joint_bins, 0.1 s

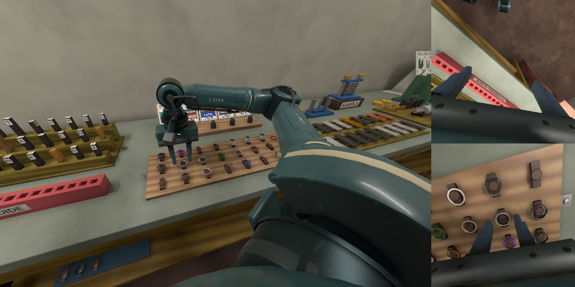R joints 97 60 -85 114 -82 98 -94, 408 -253 23, 0 0 -100, 51 86 0, 38. L joints 142 37 -116 91 130 -98 47, 427 196 207, 0 0 -100, 0 100 0, 110. Torso joints 332. Base. Head -48 35. Camera 89 -65 331, 55 -60 -57, -74 -67 0

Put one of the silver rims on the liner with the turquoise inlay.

127 128 127 128 127 127 128 89 128 128 128 128 128 128 128 255 128 128 128 128 128 128
